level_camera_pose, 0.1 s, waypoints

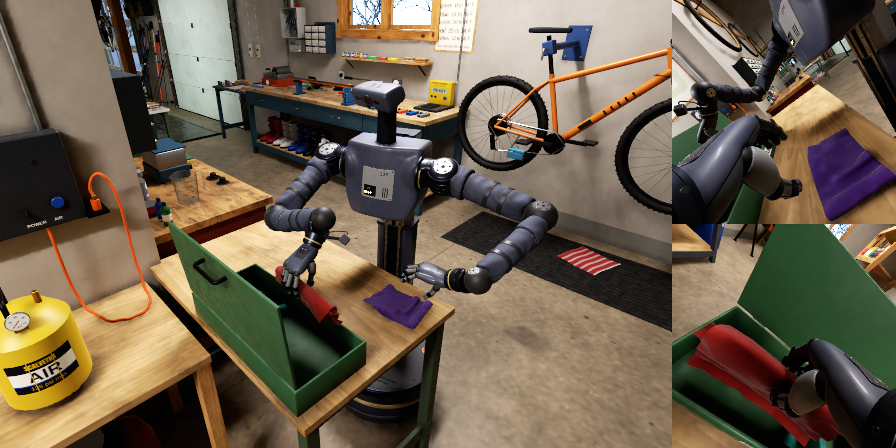R -116 723 962, -3 100 -4, -67 -5 -74, 29, tips 16 25 124, 21 70 125, 4 69 125, -13 67 122, -27 66 109. L 236 764 1031, -37 86 34, 64 51 -58, 64, tips 15 -7 124, 21 -86 125, 4 -86 125, -12 -87 122, -28 -89 109. Base. Camera 926, -1 46 89, 100 2 0
R471681491497600496433495426029t500500500i500500500m500500500r500500500l500500500 L559691508463586534564551442064t500500500i500500500m500500500r500500500l500500500 B500500500

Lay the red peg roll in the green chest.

R471681491496600496433494426015t500518495i500488497m500496499r500498500 L559691508463587533564550442064i500501500r500501500 B500500509
